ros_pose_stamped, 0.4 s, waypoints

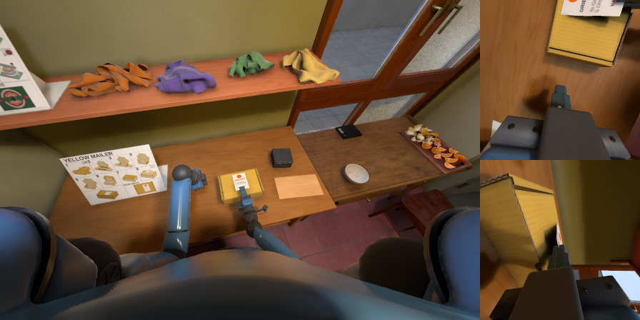R 459 -12 99, 95 23 -21, 20 5 98, 0. L 478 191 131, 26 -20 -95, -94 -27 -20, 0. Base. Head 0 56. Camera 101 0 913, 56 0 -83, 0 -100 0
right_pose: {position: {x: 0.4586, y: -0.0123, z: 0.0990}, orientation: {x: 0.480, y: 0.611, z: 0.495, w: 0.390}}
right_gripper: {position: 0.0000}
left_pose: {position: {x: 0.4782, y: 0.1913, z: 0.1309}, orientation: {x: -0.781, y: 0.602, z: -0.165, w: 0.000}}
left_gripper: {position: 0.0000}
base: {forward: 0.0000, left: 0.0000, turn_left: 0.000}
head: {pan: -0.001, tilt: 0.977}

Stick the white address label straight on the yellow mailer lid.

right_pose: {position: {x: 0.4548, y: -0.0143, z: 0.0901}, orientation: {x: 0.481, y: 0.611, z: 0.495, w: 0.388}}
left_pose: {position: {x: 0.4783, y: 0.1913, z: 0.1308}, orientation: {x: -0.781, y: 0.602, z: -0.165, w: 0.000}}
base: {forward: 0.0001, left: 0.0000, turn_left: 0.000}
head: {pan: 0.002, tilt: 0.977}
